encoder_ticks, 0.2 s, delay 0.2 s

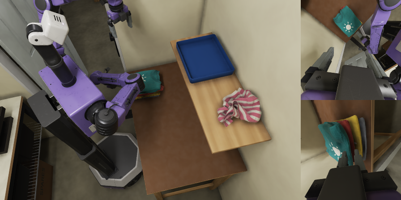R joints 75 -22 63 88 -76 -144 -70, 349 102 100, 68 -37 -64, -57 30 -77, 22. L joints 159 21 52 89 9 -114 -2, 424 92 530, 0 -1 -100, -100 -5 0, 94. Torso joints 843. Base. Camera 23 -701 1223, 28 44 -85, 76 -64 -8
2901,1800,2770,3048,1180,413,1254,22,3854,2284,2645,3056,2147,748,2023,94,843,0,0,2048

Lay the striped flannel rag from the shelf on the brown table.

2926,1847,2822,3106,1193,438,1255,22,3853,2282,2645,3055,2147,748,2024,94,843,0,0,2048
